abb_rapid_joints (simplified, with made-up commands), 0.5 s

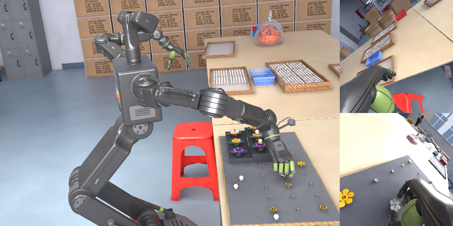R joints 97 58 -124 89 -120 80 -56, 483 -477 17, 0 0 -100, 9 -100 0, 19, tips 16 23 106, 17 71 108, 6 43 74, -10 40 66, -21 39 60. L joints 60 121 -49 124 104 -57 11, 314 456 254, 0 0 -100, -100 0 0, 96, tips 15 12 123, 21 -106 124, 4 -106 125, -13 -107 122, -28 -104 102. Torso joints 346. Base. Camera -154 -1725 815, 17 92 -35, 97 -21 -9
T_ROB_R: MoveAbsJ [96.6,58.3,-123.8,88.7,-119.5,80.4,-55.6], v10, fine, tool0;
T_ROB_R: g_MoveTo 19.3;
T_ROB_R: Set_thumb [16.3,22.9,106.4];
T_ROB_R: Set_index [16.8,71.1,107.6];
T_ROB_R: Set_middle [6.4,43.2,73.8];
T_ROB_R: Set_ring [-9.6,40.0,65.8];
T_ROB_R: Set_little [-21.0,39.0,59.5];
T_ROB_L: MoveAbsJ [59.5,120.7,-48.7,124.0,103.8,-56.7,11.2], v10, fine, tool0;
T_ROB_L: g_MoveTo 96.0;
T_ROB_L: Set_thumb [15.0,12.0,123.1];
T_ROB_L: Set_index [21.1,-105.6,124.2];
T_ROB_L: Set_middle [4.0,-106.2,125.3];
T_ROB_L: Set_ring [-12.6,-106.9,121.5];
T_ROB_L: Set_little [-28.2,-104.4,102.2];
Set_torso [346.4];
Set_base [0.0,0.0,0.0];

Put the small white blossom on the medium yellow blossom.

T_ROB_R: MoveAbsJ [95.7,58.0,-123.9,88.2,-119.9,79.6,-55.1], v20, fine, tool0;
T_ROB_R: g_MoveTo 12.5;
T_ROB_R: Set_thumb [17.3,27.9,106.4];
T_ROB_R: Set_index [16.8,66.1,107.6];
T_ROB_R: Set_middle [6.4,43.2,73.9];
T_ROB_R: Set_ring [-9.6,39.9,65.7];
T_ROB_R: Set_little [-20.8,39.0,59.6];
Set_base [-0.1,-0.1,0.0];
